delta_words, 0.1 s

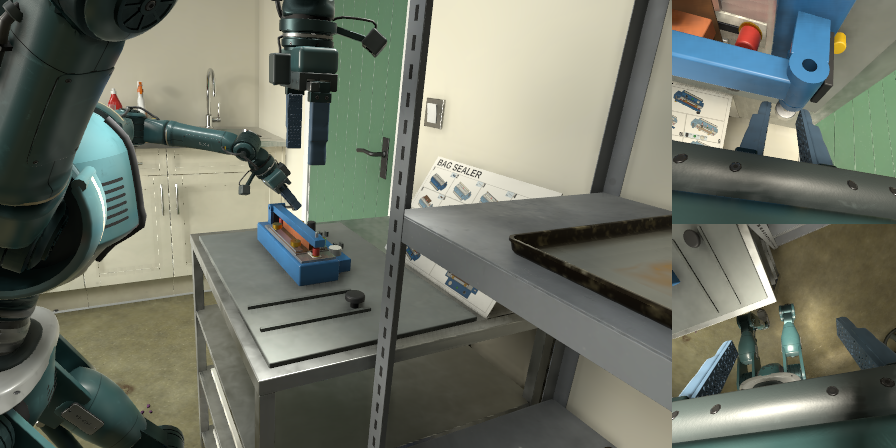R -36 98 611, 0 100 0, 31 0 -95, 110. L -98 359 1255, 58 77 27, -44 1 90, 29. Base. Camera 481, 2 31 95, 100 -5 0

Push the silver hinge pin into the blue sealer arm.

R right 0 L right 10 up 7 away 6 B500500500
